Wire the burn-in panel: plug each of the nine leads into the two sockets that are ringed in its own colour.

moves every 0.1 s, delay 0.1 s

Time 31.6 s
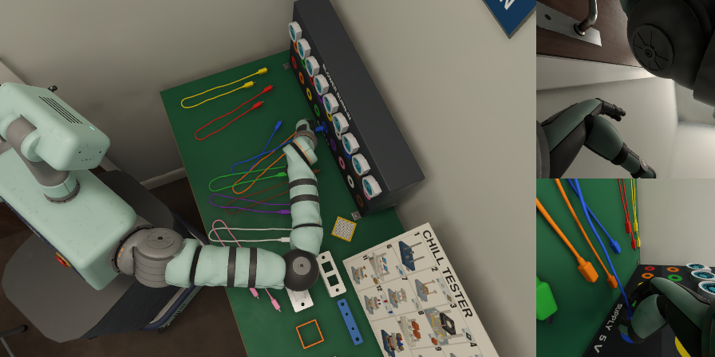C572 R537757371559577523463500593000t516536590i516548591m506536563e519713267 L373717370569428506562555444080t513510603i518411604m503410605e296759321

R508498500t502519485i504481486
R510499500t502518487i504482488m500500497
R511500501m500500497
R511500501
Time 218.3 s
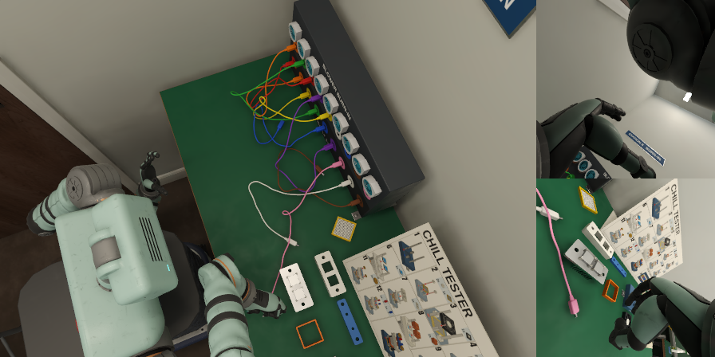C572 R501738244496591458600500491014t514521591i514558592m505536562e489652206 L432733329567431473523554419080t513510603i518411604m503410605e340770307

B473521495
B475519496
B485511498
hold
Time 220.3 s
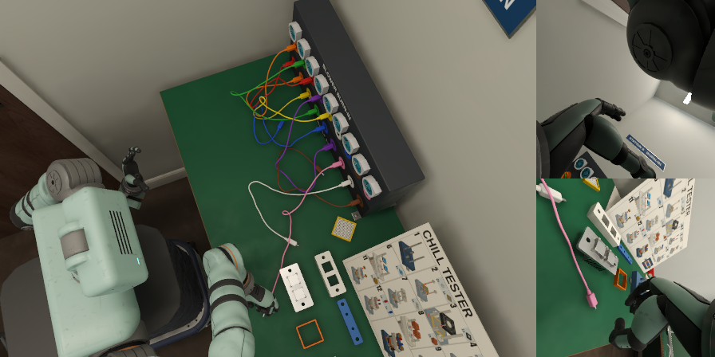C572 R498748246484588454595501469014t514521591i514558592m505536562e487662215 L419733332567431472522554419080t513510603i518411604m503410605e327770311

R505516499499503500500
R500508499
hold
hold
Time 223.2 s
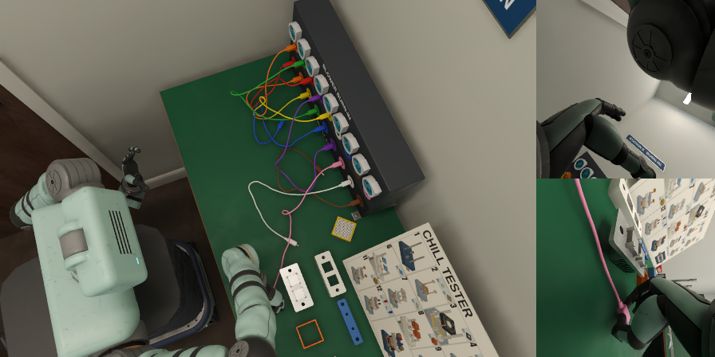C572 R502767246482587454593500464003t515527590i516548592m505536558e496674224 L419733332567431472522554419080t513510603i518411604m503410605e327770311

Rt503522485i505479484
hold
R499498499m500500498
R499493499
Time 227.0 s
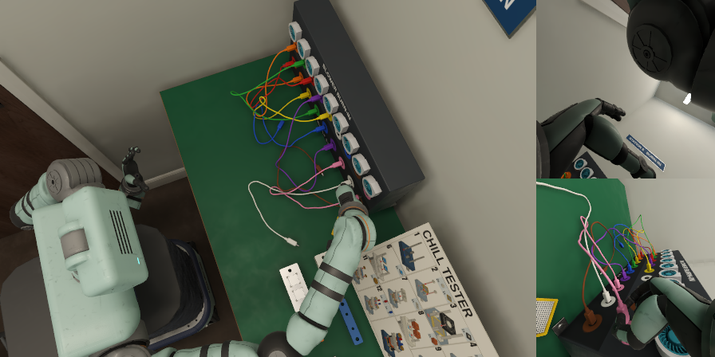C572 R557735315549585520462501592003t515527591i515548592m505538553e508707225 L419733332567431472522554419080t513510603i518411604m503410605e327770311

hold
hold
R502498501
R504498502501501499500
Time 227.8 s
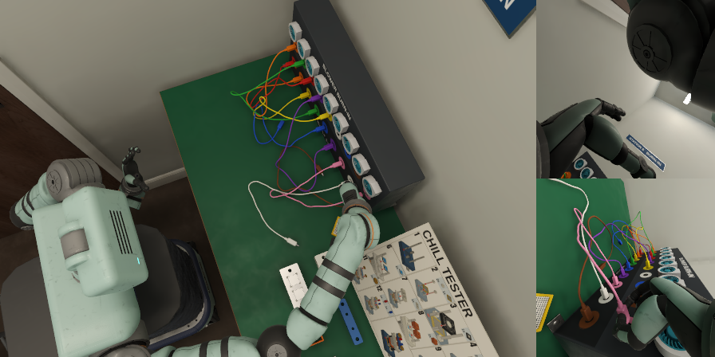C572 R560735316550585520463500593003t515528591i516548592m505538553e507707228 L419733332567431472522554419080t513510603i518411604m503410605e327770311

R506498501
R506498501
R507499501
R509500500500501500500
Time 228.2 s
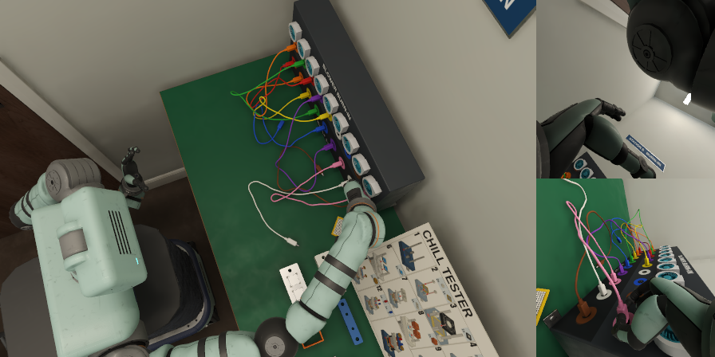C572 R562734317550584520462500593003t515528591i516548592m505538553e507708232 L418733332567431472523554419080t513510603i518411604m503410605e327770311

R510500500
R509500500
hold
R507500499
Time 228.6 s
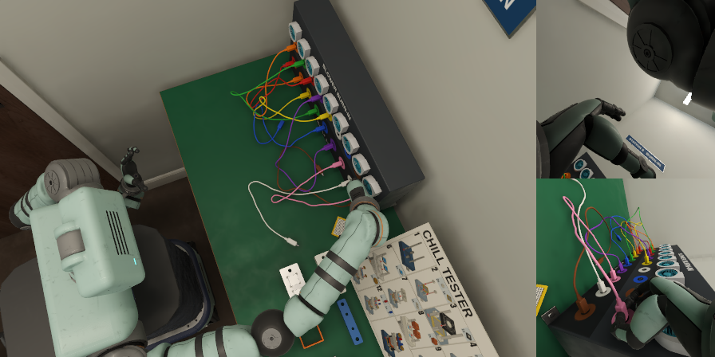C572 R564734317550584520463500593003t518528590i516549592m505538553e506708236 L418733332567431472523554419080t513510603i518411604m503410605e327770311

R507500499
hold
hold
R503499499500500500500t500517490i503483488
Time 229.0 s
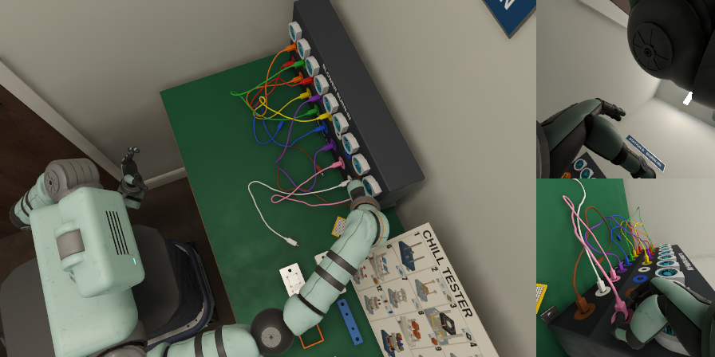C572 R564734318550584520463500593003t518528590i516549592m505538553e505708236 L418733332567431472523554419080t513510603i518411604m503410605e327770311

R500498500t500506497i501493497
R499498499t500499500i500501500
R499498499t500499500
R496495498t500498500i500503500
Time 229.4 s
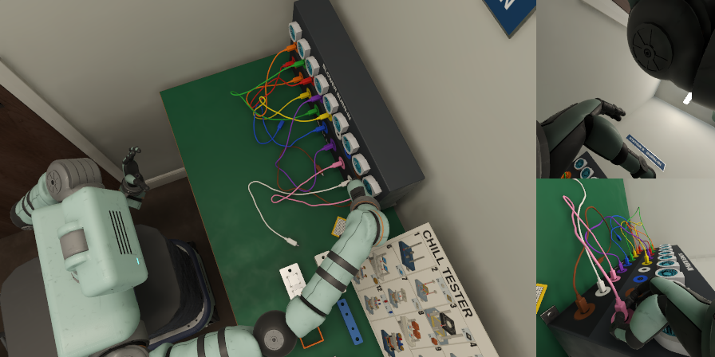C572 R564734318550584520462500593005t519526590i516549592m505538553e506708235 L419733332567431472522554419080t513510603i518411604m503410605e327770311

R490491496t500497500i500503500
R482485492t499494500i499507499m500499501e503490479
R474482489t497492500i499508499m500499505e503486472
R466485486t496496500m500498506
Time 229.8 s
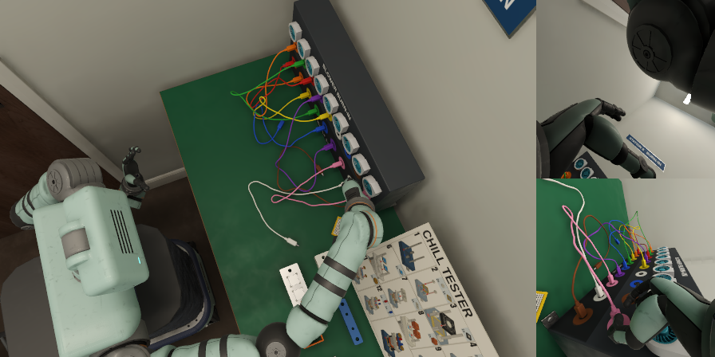C572 R559730316550584520463500593011t518522590i516554592m505538553e507705229 L419733332567431472522554419080t513510603i518411604m503410605e327770311

R461490484t497499500i499503500m500499506
R464489485500500501500m500500505
R470485488t499501500m500500504
R480486492
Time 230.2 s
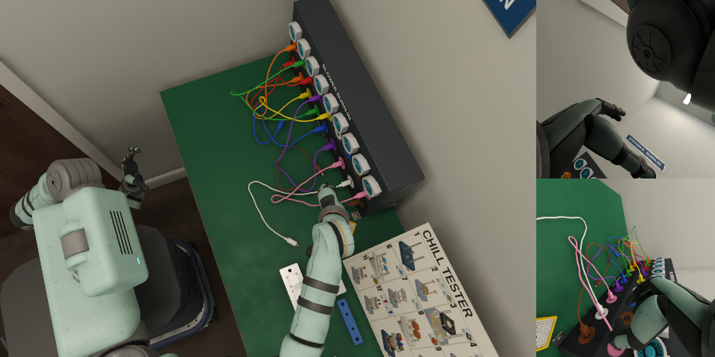C572 R544725309550584520463500593015t515520590i514558591m505537560e507699214 L419733332567431472522554419080t513510603i518411604m503410605e327770311

R488490495
R494494498
hold
hold
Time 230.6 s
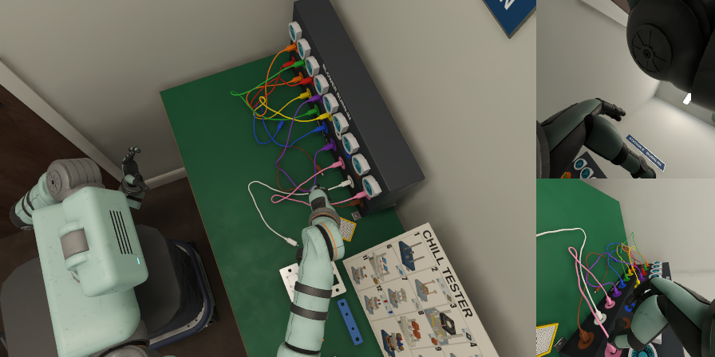C572 R539722308550584520463500593015t514520590i514558592m505536562e506697210 L419733332567431472522554419080t513510603i518411604m503410605e327770311

hold
R498494499 L498496499e500499507
R497485499500500499500e500505504 L498488499500500499500e498494517
R497476499e498507507 L497480499e498488523
R498475499e496501509 L498477499e498485523
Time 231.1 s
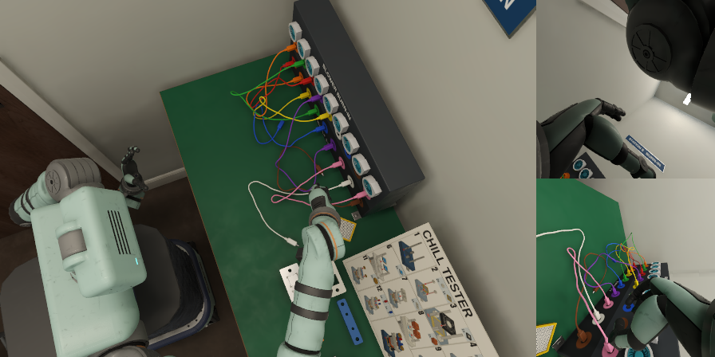C572 R539717308550584520463500593015t514520590i514558592m505536562e506697212 L419729332566430472523554419080t513510603i518411604m503410605e325767317

R499480499e495500510 L499479500e500485521
R501488500e494501510 L501485500e501486517
R502497501500500501500e496507509 L502493500500500501500e502491515
R502502500e499509506 Le501497510
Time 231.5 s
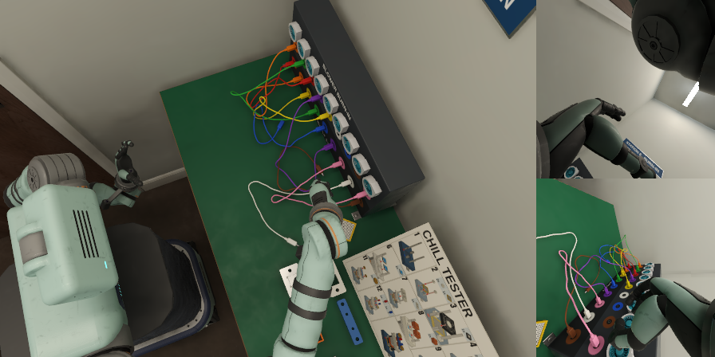C572 R539709308550584520463500593015t514520590i514558592m505536562e503697216 L418721332566430472523554419080t513510603i518411604m503410605e325760325

R501502500
hold
hold
L498498499
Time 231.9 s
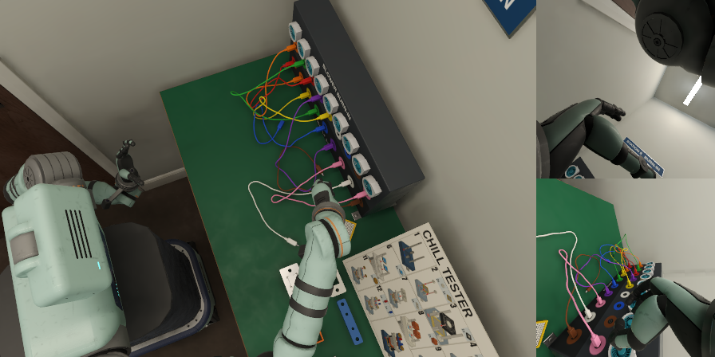C572 R540711308549585520463500593015t514520590i514558592m505536562e504699216 L419722332567431472523554419080t513510603i518411604m503410605e325760326

B501505505
B502517516
B504532529
B505544540
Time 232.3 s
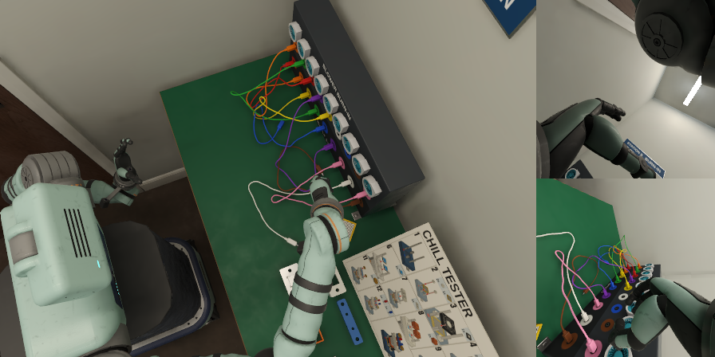C572 R538710313549585522461499592015t514520590i514558592m505536562e504699222 L417721334567431473524555420080t513510603i518411604m503410605e323760328

B506552547
B506555550
B506553549
B506546543
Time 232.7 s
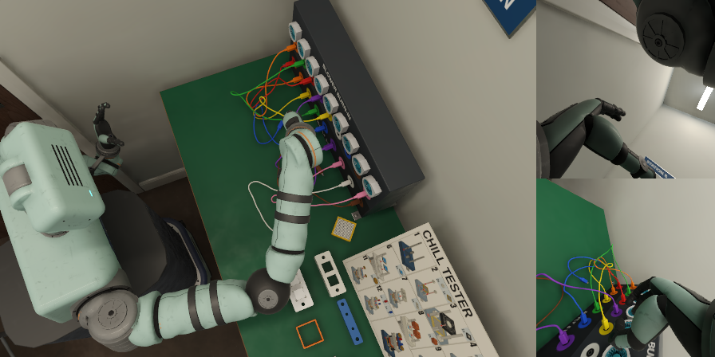C572 R522711358546585527448500586015t514520590i514558592m505536562e501698261 L399722362570431483535554424080t513510603i518411604m503410605e307760340

B505535533
B503522520
hold
R502498494
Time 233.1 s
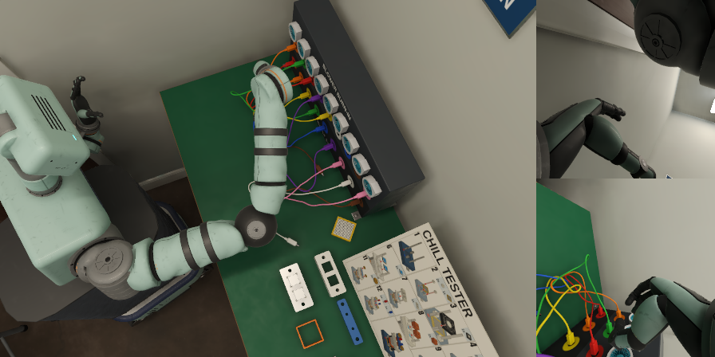C572 R506710388543585531440501580015t514520590i514558592m505536562e496699288 L383722380571431491543554428080t513510603i518411604m503410605e295760348

hold
hold
hold
hold
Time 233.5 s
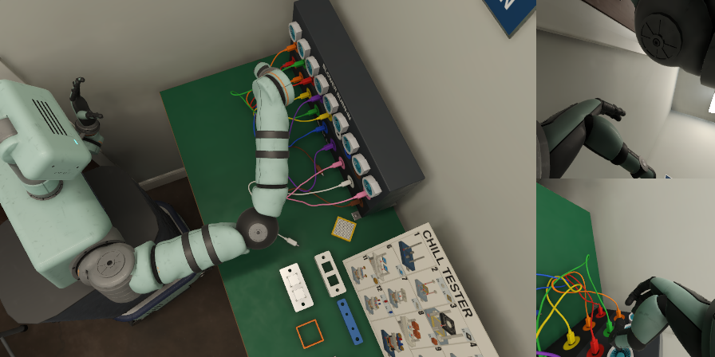C572 R507710386542585532440500580015t514520590i514558592m505536562e496699289 L384721378572431490543555428080t513510603i518411604m503410605e295760348

hold
hold
hold
hold
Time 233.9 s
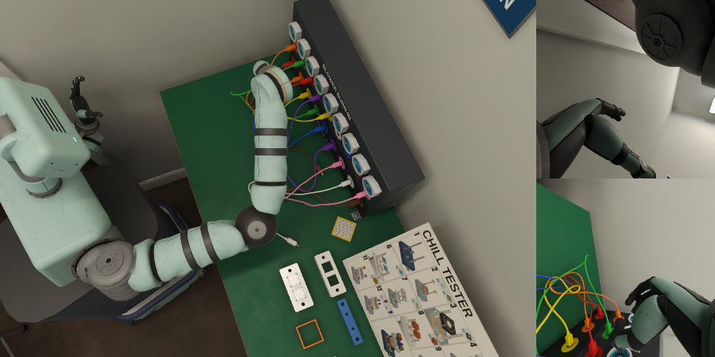C572 R506710387543585532440500580015t514520590i514558592m505536562e496699289 L383722379572431491543554428080t513510603i518411604m503410605e295760348

Ri500500501
Rt500497505i499504506
Rt500488512i498515512
Rt501476514i498525512
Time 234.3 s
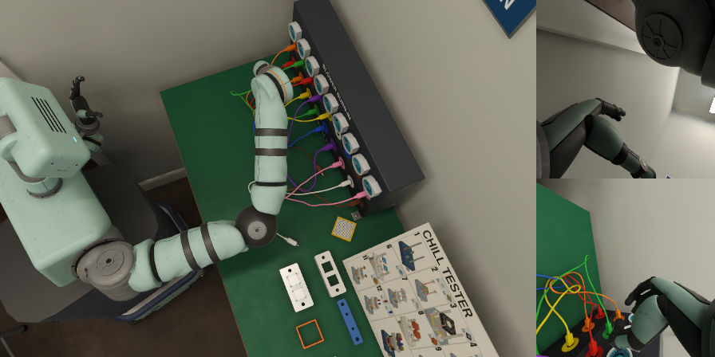C572 R506710387543585532440500580017t514519593i514561595m505536562e496699289 L383722379572431491543554428080t513510603i518411604m503410605e295760348

Rt501473509i500523507
Rt499481502i501516500
Rt498490498
hold
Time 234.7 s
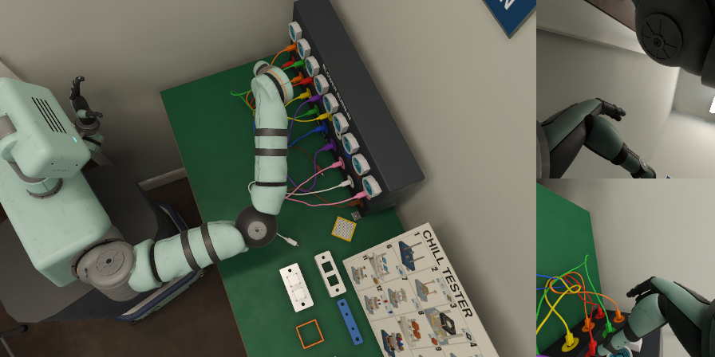C572 R506710387543585532440500580057t515492604i513587605m505536562e496699289 L383722379572431491543554428080t513510603i518411604m503410605e295760348

hold
hold
R501504495500503500500t500503501i500498500
R504511490500506501500t500512501i500493500
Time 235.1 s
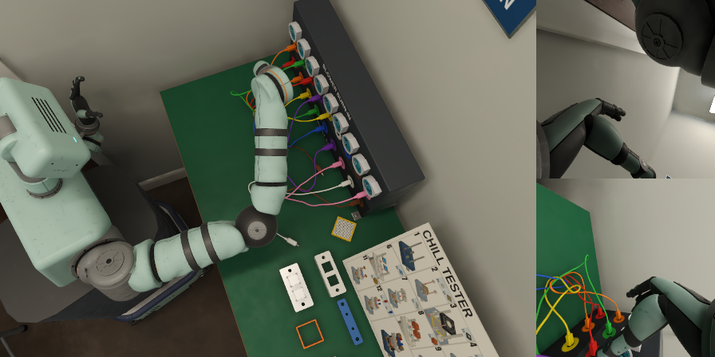C572 R506711387543585532440500580059t513490603i513586605m505536562e496699289 L383722379572431491543554428080t513510603i518411604m503410605e295760348

R506517484500509502500t500517501i500488500
R509521480500514502500
R512526475500520503500t500512500i500491499
R515528470500525504500t500513500i500489500
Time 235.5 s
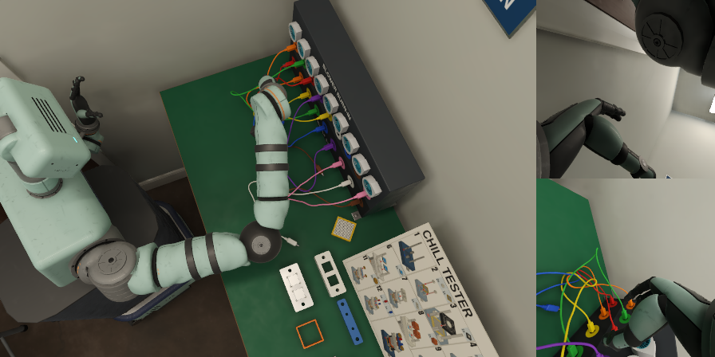C572 R510720379546586523456499590037t513506604i513574605m505536562e498702281 L383722379572431490543554428080t513510603i518411604m503410605e295760348

R517525467500527504500t500514500i500487500
R518520467499528505500i500488500
R521512468499528505500t500508499i500491499
R524508470500528504500t500498500i500499500
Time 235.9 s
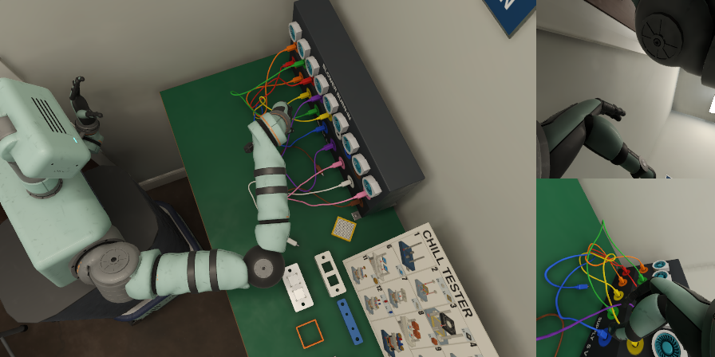C572 R520731362545589501503497600015t513520604i513559605m505536562e500704266 L383722379572431490543554428080t513510603i518411604m503410605e295760348

R525517480500528504500t500501500i500499500
R524531491499528505500t501512497i502487497m500500499
R520543500499525504500t500501500i500499500m500500501
R515548504500522503500t500507499i500493499m500501500
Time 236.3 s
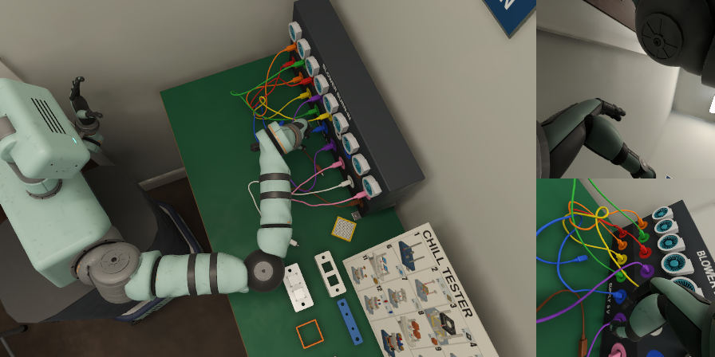C572 R529742356537592486539499592008t513525603i514553604m505536562e500706266 L383722378572431491543554428080t513510603i518411604m503410605e295760348

R508545504500514502500t499495502i498506502m500500501
R503539502500505500500i499504501
R500527501
R499515500t500498500
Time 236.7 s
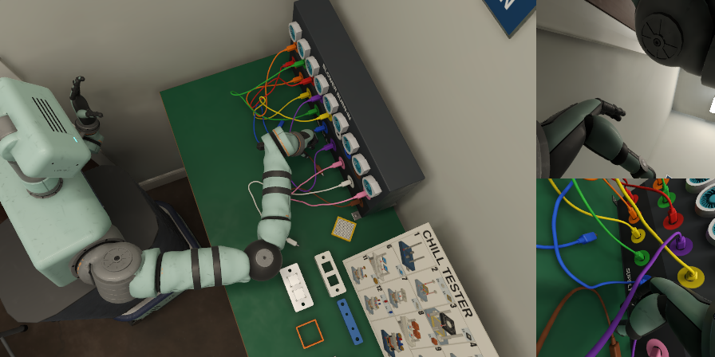C572 R533761357531593480554500584012t513522605i513556605m505537563e499715272 L383722379572431491543554428080t513510603i518411604m503410605e295760348

R498506500
hold
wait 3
R500499499t500504500i500496500
Rt500506500i500495500
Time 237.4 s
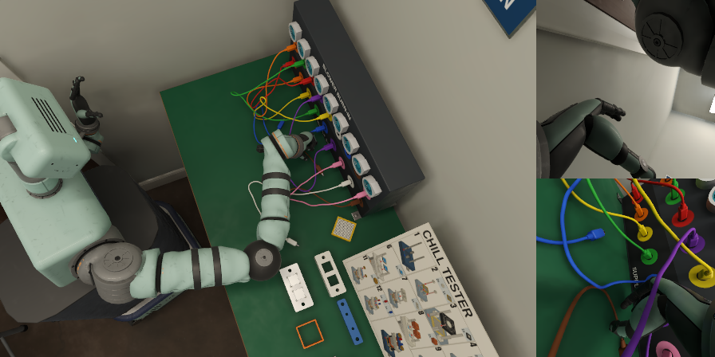C572 R533764357532593480554500584013t513521605i513557605m505536563e498718273 L383722379572431491543554428080t513510603i518411604m503410605e295760348

Ri500495500
Rt500505500i500494500
Rt500505500i500494500
Rt500505500i501494500
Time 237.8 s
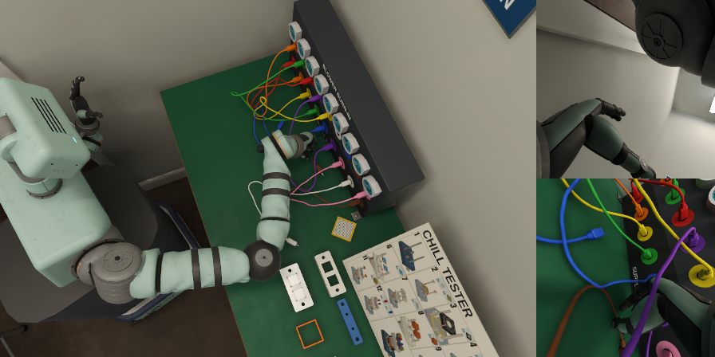C572 R533764357532593480554500584005t512527605i513552606m505536563e498718273 L383722379572431491543554428080t513510603i518411604m503410605e295760348

Rt500505500i501493500
Rt500505500i501493499
Rt500505500i501492499
Rt500505500i501492498
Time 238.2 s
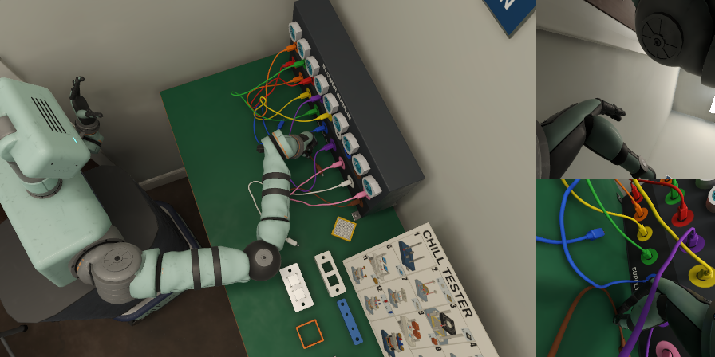C572 R533764357532593480554500584000t513532605i514546606m505536563e498718273 L383722379572431491543554428080t513510603i518411604m503410605e295760348

Rt500506500
Rt500507499i501494498
R498499499i501496499
R495499498t501509497i501492498m500500498
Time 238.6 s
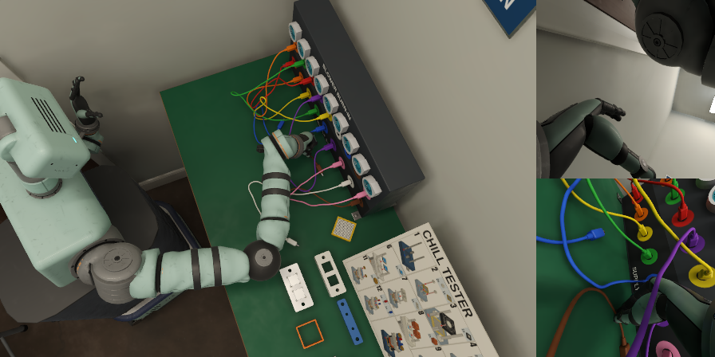C572 R533764357532593480554500584000t512535606i514543606m505536563e498718273 L383722379572431491543554428080t513510603i518411604m503410605e295760348

R492498497t501509497i501491497m500500497
R488498496
R483498496t501507497i501492497m500500497
R480498495t501505498i501494498m500500497
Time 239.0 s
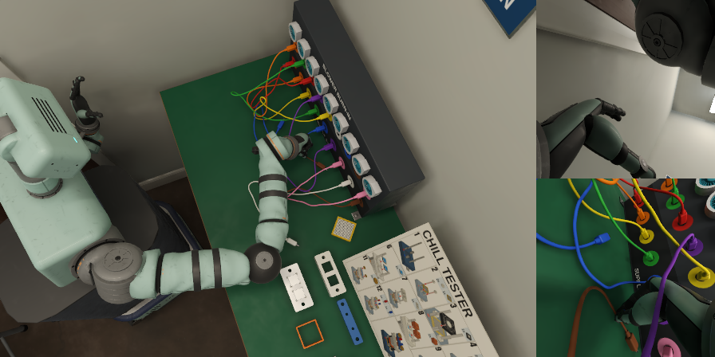C572 R529764356532593480554500584000t511536605i514543605m505536560e498718271 L383722379572431491543554428080t513510603i518411604m503410605e295760348

R478498494t502506498
R476498493t502508498i501494498
R477498494e501497497
R479498495
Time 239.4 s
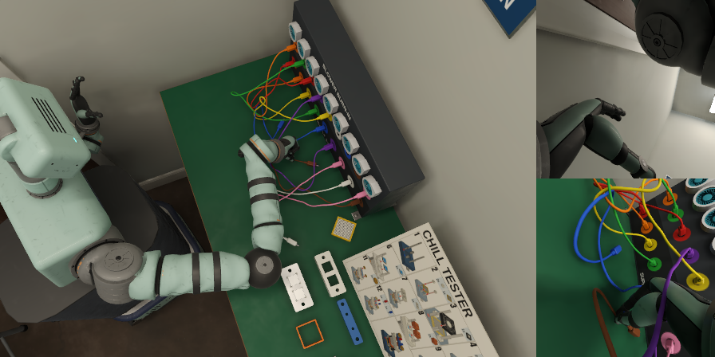C572 R518764353532593480554499584000t510534605i514541605m505537557e499718268 L383722379572431490543554428080t513510603i518411604m503410605e295760348

R483498495
R487498496t503509498
R491498497t503510498i501494498
R493498498
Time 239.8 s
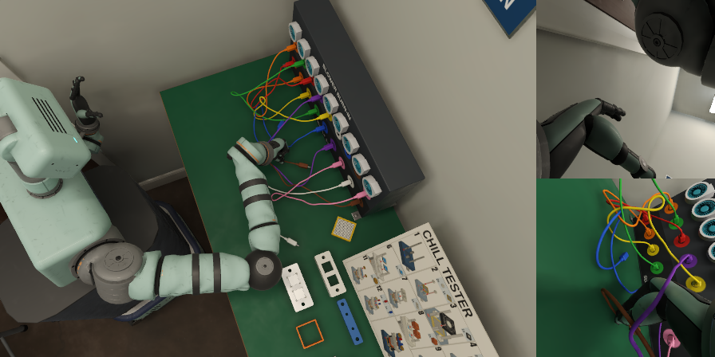C572 R512764352532593480554500584000t510534606i514541605m505536557e499717268 L383722379572431491543554428080t513510603i518411604m503410605e295760348

Rt503501500i500503501m500500501
Rt502483500i498520502m500500502
Rt502472499i498529501m500501503
Ri499526500m500500504
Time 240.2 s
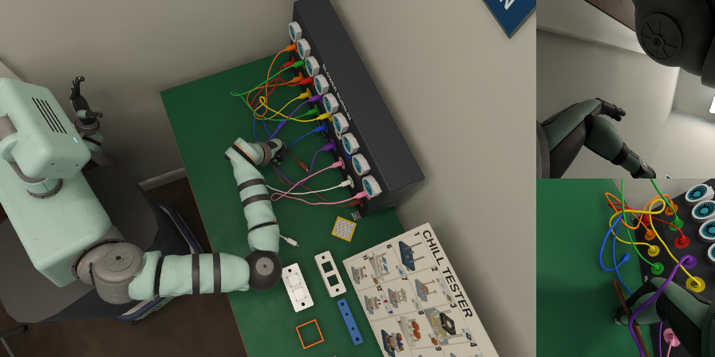C572 R511764352532593480554500584002t512529606i513550607m505537558e499717268 L383722379572431491543554428080t513510603i518411604m503410605e295760348

Rt500481498i500518497
Ri500509498m500500502
Rm500500501
hold
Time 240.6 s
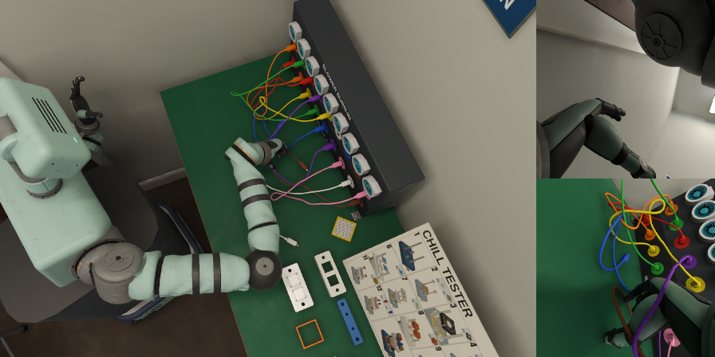C572 R511764352532593480554500584037t512506605i513573605m505537562e499717268 L383722379572431491543554428080t513510603i518411604m503410605e295760348

hold
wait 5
R499498500
R499497500
hold
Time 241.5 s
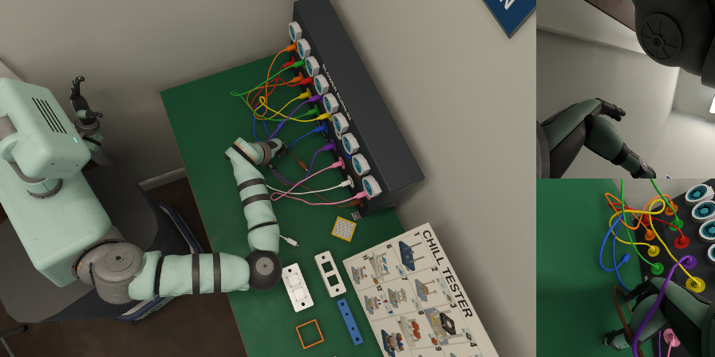C572 R511763352532593480554500584037t512505604i513573606m505537562e499717268 L383722379572431491543554428080t513510603i518411604m503410605e295760348

R499496499
R499494499
R499492499
R499489499
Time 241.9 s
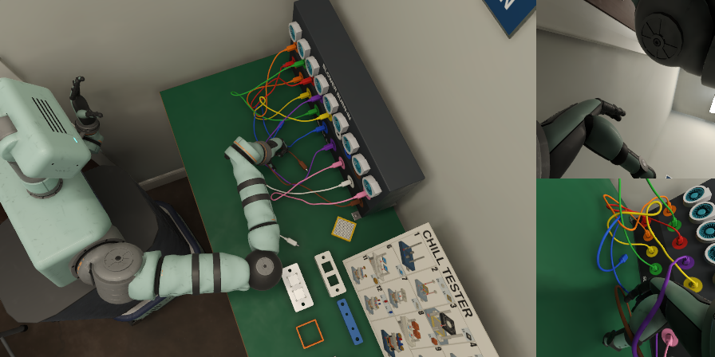C572 R511762352532593480554500584037t512505604i513573606m505537562e499717268 L383722379572431491543554428080t513510603i518411604m503410605e295760348

R500487500
R500485500
R499482499
R499480499
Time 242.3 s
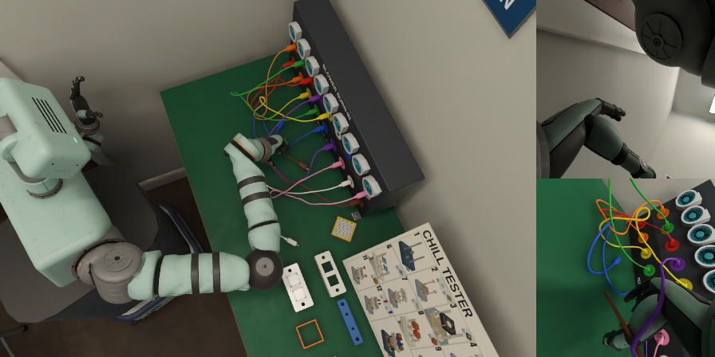C572 R511756352532593480554500584037t512505604i513573606m505537562e499714268 L383722379572431491543554428080t513510603i518411604m503410605e295760348

R499479499
R499476500
R499476500
R499485500
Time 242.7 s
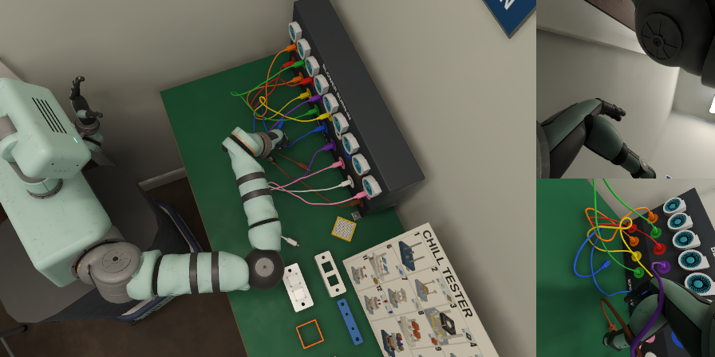C572 R511747352532593480554500584037t512505604i513573606m505537562e500709268 L383722379572431491543554428080t513510603i518411604m503410605e295760348

R499494499t501500500
hold
hold
hold
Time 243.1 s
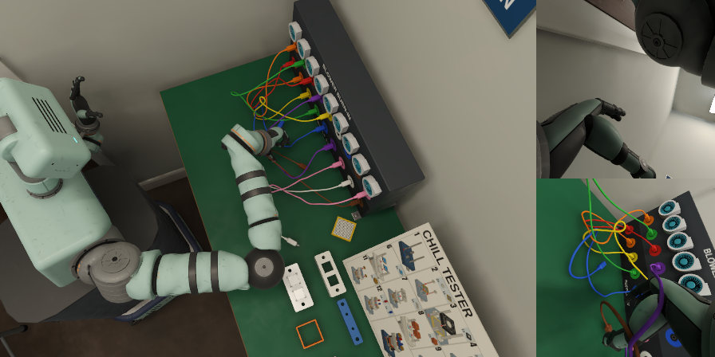C572 R511745352532593480554500584037t513505604i513573606m505537562e500707268 L383722379572431491543554428080t513510603i518411604m503410605e295760348

hold
hold
R503499500t500506500i500495500
R506498500t500511500i500490500
